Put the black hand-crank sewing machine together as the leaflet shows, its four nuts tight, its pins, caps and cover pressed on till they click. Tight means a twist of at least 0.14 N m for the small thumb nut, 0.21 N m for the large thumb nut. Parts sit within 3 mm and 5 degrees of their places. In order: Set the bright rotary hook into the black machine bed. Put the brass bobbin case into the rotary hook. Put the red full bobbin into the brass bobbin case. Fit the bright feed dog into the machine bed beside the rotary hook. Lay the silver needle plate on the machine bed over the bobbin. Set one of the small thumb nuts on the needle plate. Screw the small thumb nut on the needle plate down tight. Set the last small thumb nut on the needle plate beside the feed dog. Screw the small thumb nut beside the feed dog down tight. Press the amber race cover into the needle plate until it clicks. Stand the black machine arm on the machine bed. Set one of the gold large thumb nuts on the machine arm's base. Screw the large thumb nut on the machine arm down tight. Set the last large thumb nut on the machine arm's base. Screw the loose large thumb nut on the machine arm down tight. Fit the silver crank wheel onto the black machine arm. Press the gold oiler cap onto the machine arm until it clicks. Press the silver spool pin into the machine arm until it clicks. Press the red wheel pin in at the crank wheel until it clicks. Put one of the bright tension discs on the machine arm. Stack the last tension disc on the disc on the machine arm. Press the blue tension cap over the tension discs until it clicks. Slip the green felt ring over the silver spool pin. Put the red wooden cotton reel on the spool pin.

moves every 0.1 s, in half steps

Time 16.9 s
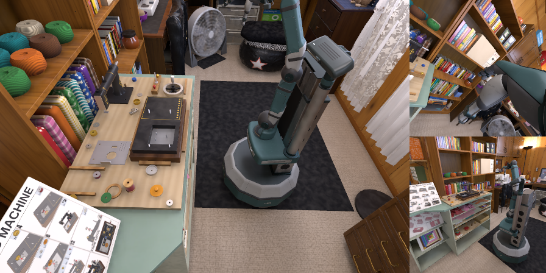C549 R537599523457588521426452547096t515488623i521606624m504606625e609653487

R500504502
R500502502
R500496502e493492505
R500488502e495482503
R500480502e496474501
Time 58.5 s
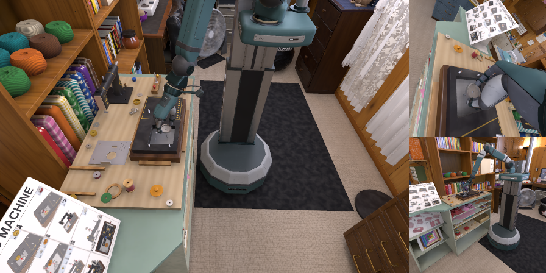C549 R466655400495600504434500424023t514520624i515572626m506545563e517528453

hold
R500504500
R500512500
R500518500
R498522500
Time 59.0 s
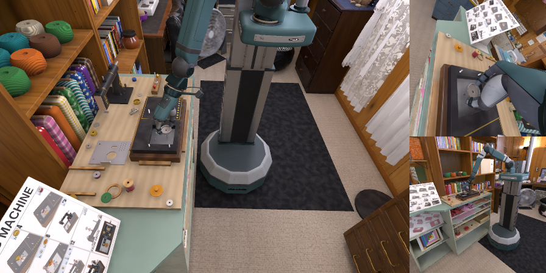C549 R466657400495600505434500424023t515520624i515572626m506545563e517529452

R498520500
R500518500
R502514500
R502508500
hold
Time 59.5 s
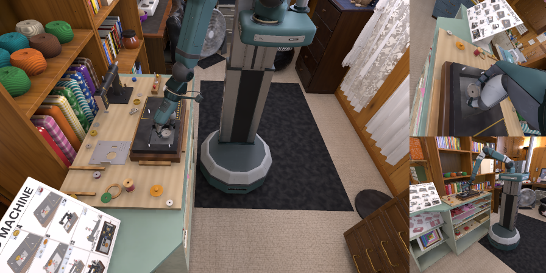C549 R466661399495600505434500424023t515520624i515572626m506545563e515532451

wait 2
R500502502
R500504500
R500506500
R502506500
R502508502
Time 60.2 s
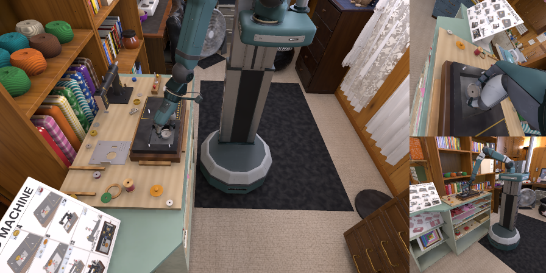C549 R466662399495600504434500424023t515520624i515572626m506545563e515533451

R502510502
R500512502
R500512500
R500512500
R502512500
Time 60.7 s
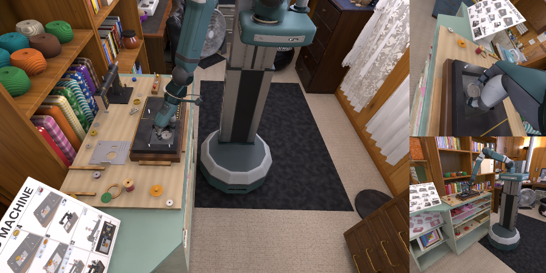C549 R465665399495600505434500425023t515520624i515572626m506545563e514535450

R502512502
R502512502
R502512500
R502512500
hold
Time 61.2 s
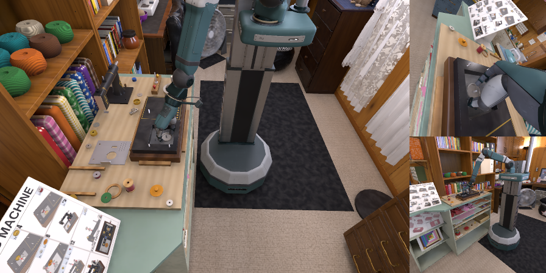C549 R466667399495600504434500425023t515520624i515571626m506545563e514537449

R502500502t499510499
hold
hold
hold
Rt501511498
